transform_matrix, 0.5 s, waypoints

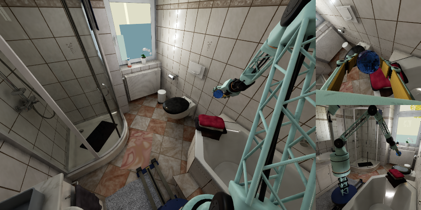R 887 -469 478, 68 -11 -73, -53 -76 -38, 88. Base. Camera 65 202 1082, 75 -6 -65, -8 -100 0
matrix: 0.508 -0.532 0.677 0.887 -0.642 -0.758 -0.114 -0.469 0.574 -0.377 -0.727 0.478; gripper: 0.088
base: 0.000 0.000 0.000

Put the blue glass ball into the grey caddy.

matrix: 0.507 -0.534 0.677 0.887 -0.641 -0.758 -0.118 -0.468 0.576 -0.374 -0.727 0.480; gripper: 0.079
base: -0.011 -0.005 0.113
